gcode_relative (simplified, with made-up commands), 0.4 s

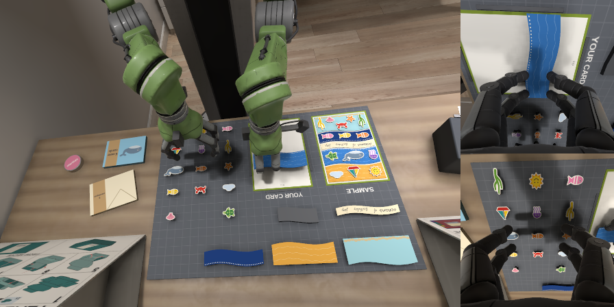R 421 -45 883, 0 0 -100, 0 100 0, 78, tips 18 -47 146, 18 47 147, -18 47 147, -18 -47 147. L 443 132 841, 0 0 -100, 100 0 0, 28, tips 18 22 146, 18 -21 146, -18 -22 146, -18 25 146. Base. Camera 730 114 1415, -47 -11 -88, 3 99 -15

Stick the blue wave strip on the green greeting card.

T1 G91 G1 X0.0 Y0.0 Z0.0 A0.0 B0.0 C0.0 S78.7
T2 G91 G1 X-0.8 Y0.2 Z-8.5 A0.0 B0.0 C0.0 S12.8
